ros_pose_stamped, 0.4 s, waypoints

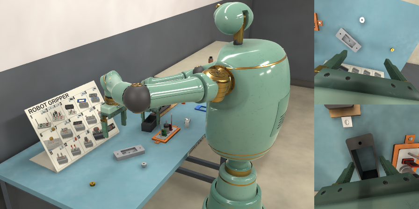R 506 -25 29, 0 -1 -100, -98 -18 0, 75. L 431 361 187, 1 0 -100, 0 100 0, 110. Base. Camera -373 1303 845, 49 -77 -41, -85 -53 -2
right_pose: {position: {x: 0.5060, y: -0.0250, z: 0.0290}, orientation: {x: 0.767, y: -0.641, z: 0.006, w: 0.004}}
right_gripper: {position: 0.0750}
left_pose: {position: {x: 0.4310, y: 0.3607, z: 0.1867}, orientation: {x: 0.000, y: 1.000, z: 0.000, w: 0.004}}
left_gripper: {position: 0.1100}
base: {forward: 0.0000, left: 0.0000, turn_left: 0.000}

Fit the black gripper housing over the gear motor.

right_pose: {position: {x: 0.5061, y: -0.0251, z: 0.0287}, orientation: {x: 0.767, y: -0.641, z: 0.006, w: 0.004}}
right_gripper: {position: 0.0440}
left_pose: {position: {x: 0.4309, y: 0.3606, z: 0.1868}, orientation: {x: 0.000, y: 1.000, z: 0.000, w: 0.004}}
